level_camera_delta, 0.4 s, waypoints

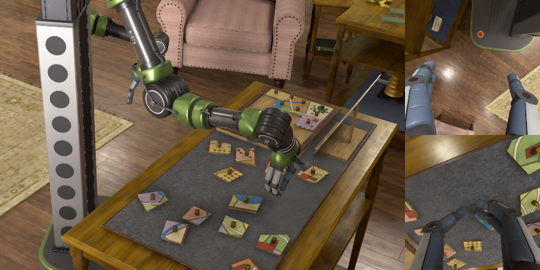R 267 958 1313, 0 100 0, -69 0 -73, 15, tips 0 -16 145, 12 16 146, -12 16 146. L -141 1087 2023, 16 99 -1, -99 16 4, 126, tips 0 75 145, 12 -74 147, -12 -74 147. Base. Camera 1826, 3 52 85, 100 -6 0

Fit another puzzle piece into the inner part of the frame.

R481511369500499500501t500500500i500500500m500500500 L500500500 B500500500
